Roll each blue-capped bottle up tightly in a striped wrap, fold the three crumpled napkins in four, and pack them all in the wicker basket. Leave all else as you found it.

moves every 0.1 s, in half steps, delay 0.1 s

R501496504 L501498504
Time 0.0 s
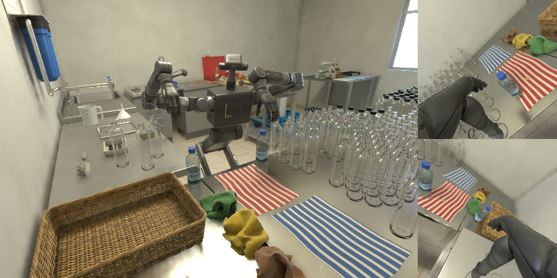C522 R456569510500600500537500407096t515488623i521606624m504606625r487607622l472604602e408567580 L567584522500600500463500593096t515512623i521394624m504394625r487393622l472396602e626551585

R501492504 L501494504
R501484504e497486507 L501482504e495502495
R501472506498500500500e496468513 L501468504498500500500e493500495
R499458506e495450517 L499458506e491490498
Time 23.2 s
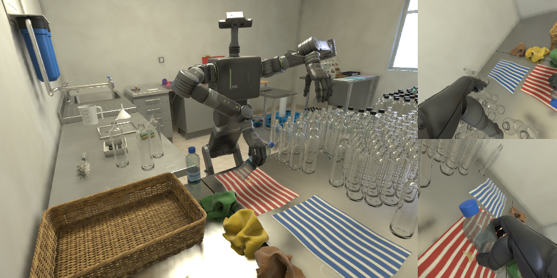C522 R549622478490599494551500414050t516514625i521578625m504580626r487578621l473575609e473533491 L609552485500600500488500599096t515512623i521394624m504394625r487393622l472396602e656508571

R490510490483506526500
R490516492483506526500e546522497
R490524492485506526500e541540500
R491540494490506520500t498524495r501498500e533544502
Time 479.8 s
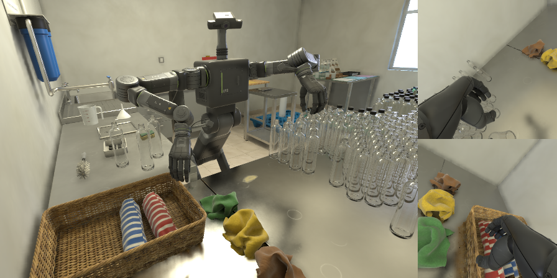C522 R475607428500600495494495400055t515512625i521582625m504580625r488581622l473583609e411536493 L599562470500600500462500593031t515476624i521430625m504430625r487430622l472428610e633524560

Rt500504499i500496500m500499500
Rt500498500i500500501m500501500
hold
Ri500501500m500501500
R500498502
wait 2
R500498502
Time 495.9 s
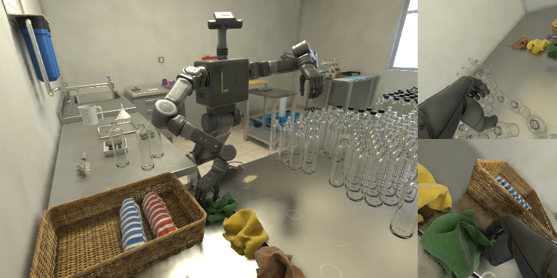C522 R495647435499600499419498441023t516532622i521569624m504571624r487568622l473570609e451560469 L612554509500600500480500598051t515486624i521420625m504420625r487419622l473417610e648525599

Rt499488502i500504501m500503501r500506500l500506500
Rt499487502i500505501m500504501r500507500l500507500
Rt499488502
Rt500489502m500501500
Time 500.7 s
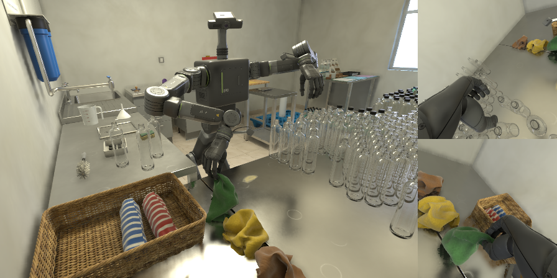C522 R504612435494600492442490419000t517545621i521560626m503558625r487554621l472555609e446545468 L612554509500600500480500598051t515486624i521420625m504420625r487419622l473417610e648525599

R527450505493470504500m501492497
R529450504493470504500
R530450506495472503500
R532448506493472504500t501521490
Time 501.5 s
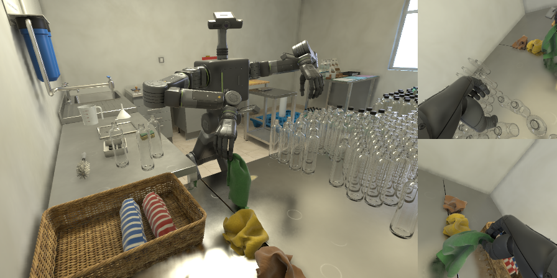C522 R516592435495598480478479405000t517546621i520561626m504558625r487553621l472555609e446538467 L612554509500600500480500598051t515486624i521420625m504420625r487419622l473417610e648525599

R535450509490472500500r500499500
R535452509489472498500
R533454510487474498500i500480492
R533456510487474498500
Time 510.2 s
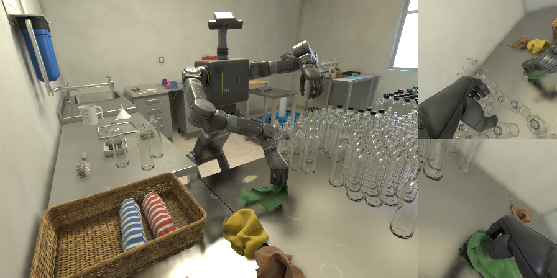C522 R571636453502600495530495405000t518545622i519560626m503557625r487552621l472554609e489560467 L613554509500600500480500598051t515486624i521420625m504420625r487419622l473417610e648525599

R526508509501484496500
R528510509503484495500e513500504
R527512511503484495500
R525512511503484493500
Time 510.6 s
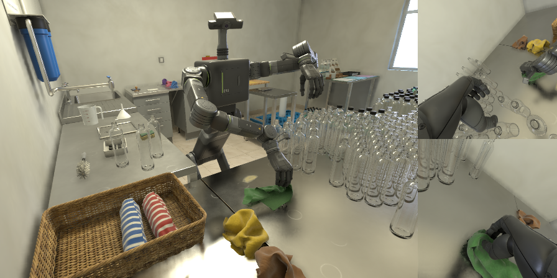C522 R576638454505600496539495408000t518545622i519560626m503557625r487552621l472554609e491561467 L613554509500600500480500598051t515486624i521420625m504420625r487419622l473417610e648525599

R523516512503484495500
R522518510503484495500
R520518508505484495500
R516516507505486495500
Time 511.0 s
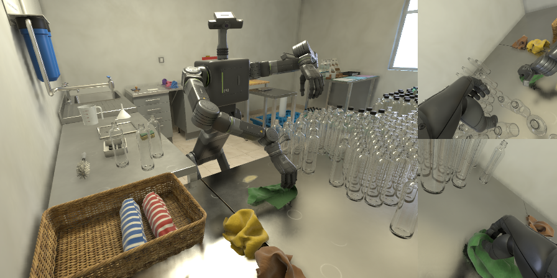C522 R582641456508600499549496413000t518545622i519560626m503557625r487552621l472554609e493562468 L613554509500600500480500598051t515486624i521420625m504420625r487419622l473417610e648525599

R513514505504490497500
R507508505502494498500t500515493i501484494m501494497r500502500l500501500
R503502504t498500499i501493497m501499499r500506500l500505500
Rt497488502i501501499m501504500r500508500l500508500
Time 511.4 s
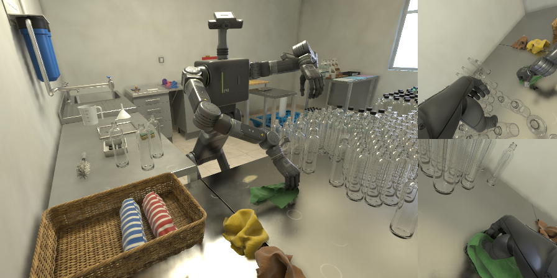C522 R585644457510599503555497417000t518545622i520560626m503557625r487552621l473554609e494564469 L613554509500600500480500598051t515486624i521420625m504420625r487419622l473417610e648525599

R500498502t497489503i500500499m500502501
R503498504t498484502i500507500m500508500r500509500l500508500
R505496503t499493501i500503500m500504500r500504500l500504500
R502492502t500492500i500508500m500507500r500508500l500508500
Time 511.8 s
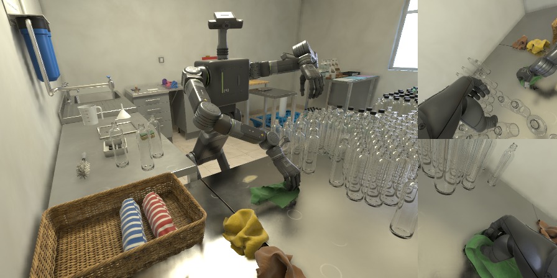C522 R585644458511599503555496417014t515533624i521561625m504561625r487561621l473563609e495564469 L613554509500600500480500598051t515486624i521420625m504420625r487419622l473417610e648525599

R502488502t500499500i500503500m500502500r500503500l500503500
R503482504t500494500i500507500m500507500r500507500l500507500
R503476504t500498500i500502500m500502500r500502500l500502500e503480493
R500464500t500494500i500506500m500506500r500506500l500506500
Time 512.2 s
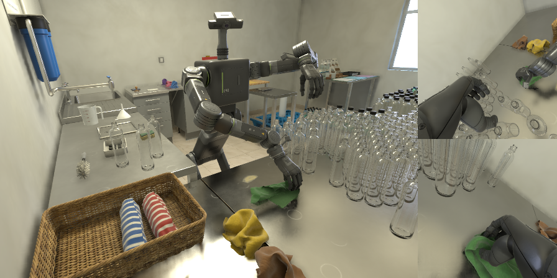C522 R586643458511599503555496417026t515526624i521568625m504567625r487568621l473570609e495563469 L613554509500600500480500598051t515486624i521420625m504420625r487419622l473417610e648525599

R497452496t500497500i500502500m500502500r500502500l500503500
R492442491t500494500i500505500m500505500r500505500l500506500
R485436485500498500500t500498500i500502500m500502500r500502500l500502500
R474440473498494502500t500495500i500505500m500505500r500505500l500504500
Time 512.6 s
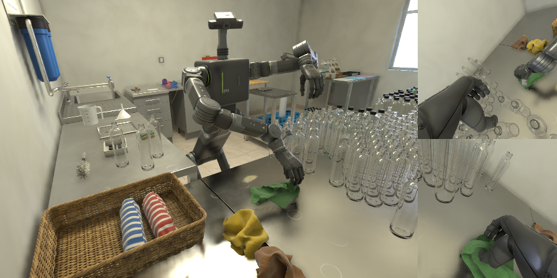C522 R586634457511599503555496417037t515521624i521573625m504573625r487573621l473576609e494558467 L613554509500600500480500598051t515486624i521420625m504420625r487419622l473417610e648525599

R464452462496490503500t500498500i500502500m500502500r500502500l500502500
R456464454495488505500t500496500i500504500m500504500r500504500l500504500e456462484
R454472452495486505500m500502500r500502500e454462487
R451476451495484505500t501496500i500503500m500503500r500503500l500503500e453466489
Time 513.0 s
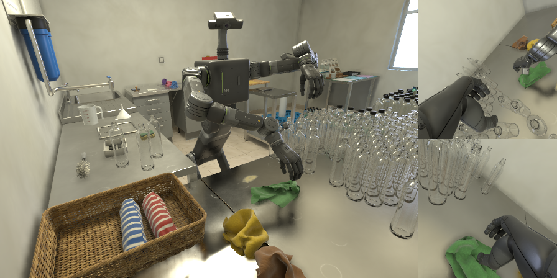C522 R580625451509600501560496420045t514517624i521577625m504577625r487577621l473579609e486551464 L613554509500600500480500598051t515486624i521420625m504420625r487419622l473417610e648525599

R450480453495484505500e454474493
R450484453495484503500t500497500i500503500m500503500r500503500l500502500e454476495
R447486451495486503500t500498500l500502500
R447490451496490503500t500498500i500503500m500503500r500503500l500503500
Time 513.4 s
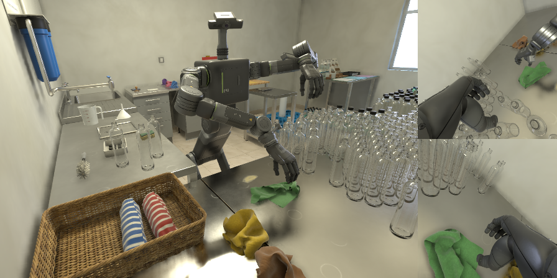C522 R570621441505600498569495427052t515513624i521580625m504580625r487580621l473583609e477545462 L613554509500600500480500598051t515486624i521420625m504420625r487419622l473417610e648525599

R445492452498492502500t500498500
R444494454
R441496453
R442496455
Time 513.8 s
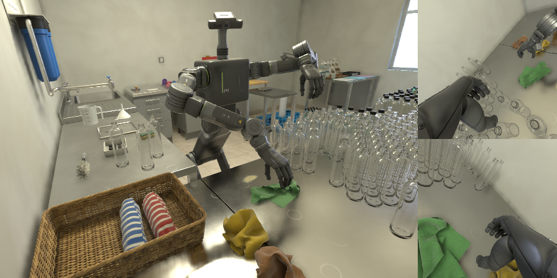C522 R560620431504600497573495432057t515511624i521583625m504583625r487583621l473586609e468542462 L612554509500600500480500598051t515486624i521420625m504420625r487419622l473417610e648525599

R443498459e470486502
R450498463
R460498471498500500500
R476496484
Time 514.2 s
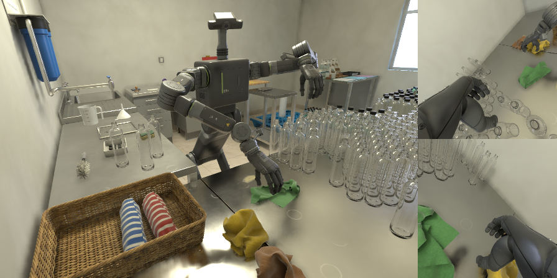C522 R549620422504600497573495432057t515511624i521583625m504583625r487583621l473586609e461540463 L612554509500600500480500598051t515486624i521420625m504420625r487419622l473417610e648525599

hold
R498498500
hold
R498498502
hold
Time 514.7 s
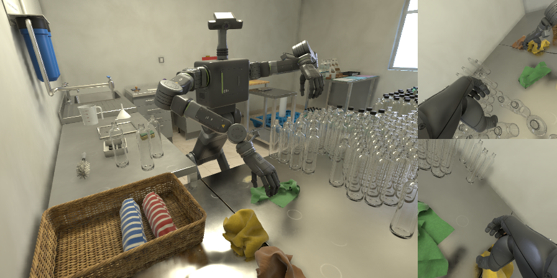C522 R545620419504600496573494432057t515511624i521583625m504583625r487583621l473586609e459539463 L612554509500600500480500598051t515486624i521420625m504420625r487419622l473417610e648525599

hold
R501496504
hold
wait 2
R509500514502508502500t500499500i500501500m500501500r500501500l500501500
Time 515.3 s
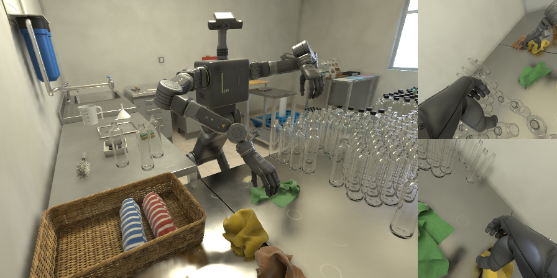C522 R546619420504600496573494432057t515511624i521583625m504583625r487583621l473586609e459539463 L612554509500600500480500598051t515486624i521420625m504420625r487419622l473417610e648525599

R520504529502516502500t500498500i500502500m500502500r500502500l500502500
R531508541503524504500t500497500i500503500m500503500r500503500l500501500
R533512544503530504500l500501500
R538514545502532502500t500497500i500503500m500503500r500503500
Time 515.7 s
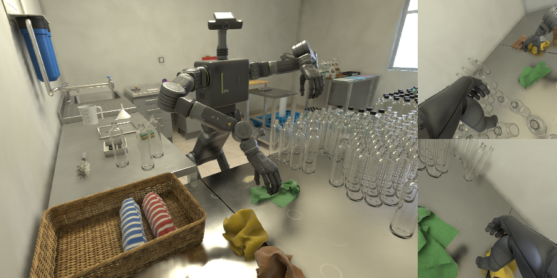C522 R550621425502600498564497423062t515509624i521585625m504585625r487586621l473587609e461541463 L612554509500600500480500598051t515486624i521420625m504420625r487419622l473417610e648525599

R535518544502530502500l500503500
R535520542502528502500t500496500i500504500m500504500r500504500l500501500e555520499
R533524542505528503500t500498500i500502500m500502500r500502500l500502499e557518501
R533526542505528503500t500496500i500504500m500504500r500504500l500504499e558522503
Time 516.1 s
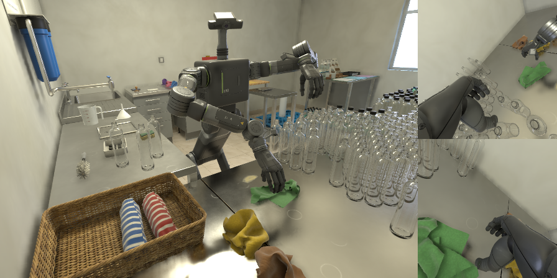C522 R557625434501600499547499412069t515505624i521589625m504589625r487589621l473589609e470546462 L612554509500600500480500598051t515486624i521420625m504420625r487419622l473417610e648525599

R531530541502528502500t500498500i500502500m500502500r500502500e556528505
R530528539502528502500t500497500i500502500m500503500r500503500
R528530539502528502500t500498500i500502500l500501500
R528534537504526501500t500498500
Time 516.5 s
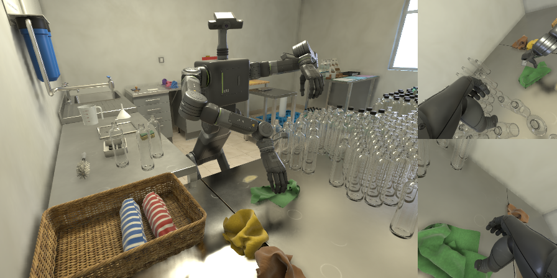C522 R563631442499600502528502404075t515502624i521591625m504592625r487592621l473594608e482551463 L613554509500600500480500598051t515486624i521420625m504420625r487419622l473417610e648525599

R525538534502524500500m500501500r500501500l500501500
R519544525502518500500t500499500
R511550516500512500500
R504548507e523524514
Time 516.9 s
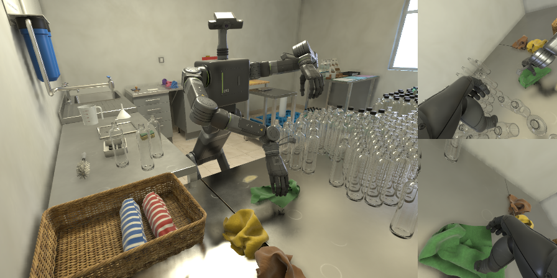C522 R568640448499600504513504401077t515501624i521593625m504593625r487593621l473595607e491558466 L613554509500600500480500598051t515486624i521420625m504420625r487419622l473417610e648525599

R500540502500502500500
R498522500
hold
hold
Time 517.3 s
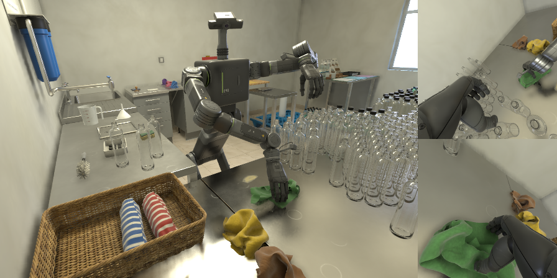C522 R569646448499600504512504401078t515500624i521593625m504593625r487594621l473595607e495562468 L613554509500600500480500598051t515486624i521420625m504420625r487419622l473417610e648525599

hold
R496502503502496500500
R497502507502492500500m501501501
R496502509502486500500
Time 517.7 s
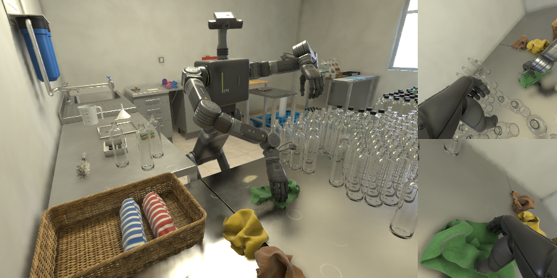C522 R569646448500600503513503401078t515500624i521593625m503593625r487594621l473595607e495562469 L613554509500600500480500598051t515486624i521420625m504420625r487419622l473417610e648525599

R496502513502482500500
R495502515502478502500
R497502517502476502500
R497504515502474500500m500499501
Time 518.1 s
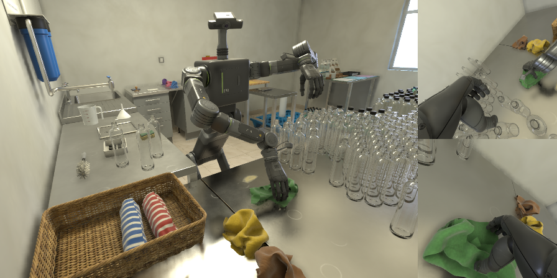C522 R569646450499600503525503403079t515500624i521593625m504595625r487594621l473595607e492561468 L613554509500600500480500598051t515486624i521420625m504420625r487419622l473417610e648525599

R497504515502474500500m500498501
R495502517502474500500
R496504519502474502500e489490494
R495504517502474502500e489488494
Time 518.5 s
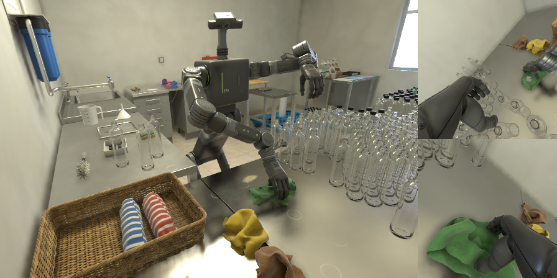C522 R569646453498600503541503409078t515500624i521593625m504594625r487594621l473595607e489560467 L613554509500600500480500598051t515486624i521420625m504420625r487419622l473417610e648525599

R497504517504476501500m501498500
R497504517504476499500
R495504517502474500500m501498500
R495502517502474502500
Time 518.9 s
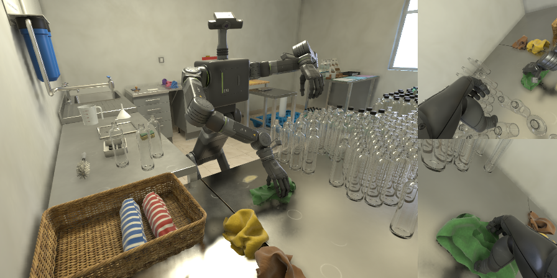C522 R569646455498600502556503417078t515500624i521593625m504593625r487594621l473595607e487558466 L613554509500600500480500598051t515486624i521420625m504420625r487419622l473417610e648525599

R495502517502474502500m500499501
R497502517502476502500
R495502517502474500500
R495502517502474502500
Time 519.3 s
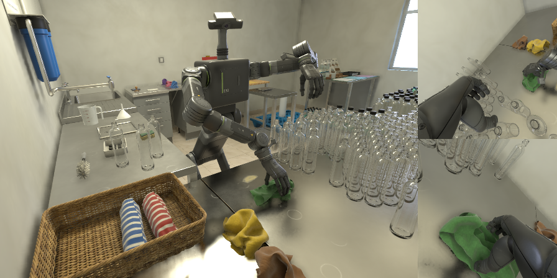C522 R569646458497600502569503428078t515500624i521593625m504593625r487594621l473595607e485557465 L613554509500600500480500598051t515486624i521420625m504420625r487419622l473417610e648525599

R495502517502476502500e497486496
R496502519502476502500e499484496
R495504517502476502500m500500501
R495504515502476502500
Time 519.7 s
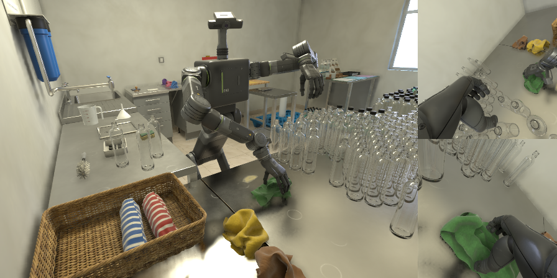C522 R569646461497600501580503440078t515500624i521593625m504592625r487594621l473595607e484555464 L613554509500600500480500598051t515486624i521420625m504420625r487419622l473417610e648525599

R495504515502478502500
R495504515502482502500
R496500511502488502500t500501500
R495486507502494500500m501499501
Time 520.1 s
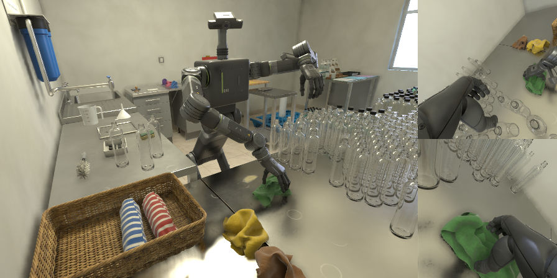C522 R569646463497600501587503451078t515500624i521593625m504593625r487594621l473595607e484553464 L613554509500600500480500598051t515486624i521420625m504420625r487419622l473417610e648525599

R495468505500498498500t500502500i500498500m501498500r500498500
R496448503497502496500t500505500i500496500m500499499r500493500l500495502
R496436501497506495500t500512501i500492501m500497499l500494502e480466492
R492438489497512495500t501523499i499487500m500494499r500494500l500493502
